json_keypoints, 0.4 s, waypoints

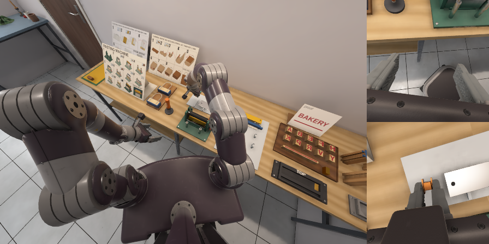R 612 -198 78, 30 -29 -91, -70 -72 0, 17. L 326 110 131, 36 -50 -79, -80 -60 1, 94. Base. Camera 10 -10 744, 50 -7 -86, -15 -99 0
{"right": {"points": [575.9, -162.7, 186.5, 625.2, -184.4, 77.7, 599.5, -211.0, 77.7]}, "left": {"points": [282.7, 169.9, 225.3, 280.6, 76.1, 131.2, 371.8, 144.6, 130.0]}, "base": [0.0, 0.0, 0.000]}

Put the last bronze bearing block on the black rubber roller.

{"right": {"points": [467.5, -100.1, 280.6, 512.0, -125.3, 171.6, 499.1, -140.8, 171.7]}, "left": {"points": [282.2, 170.0, 225.4, 280.3, 76.2, 131.3, 371.4, 144.7, 130.2]}, "base": [0.0, 0.1, 0.000]}
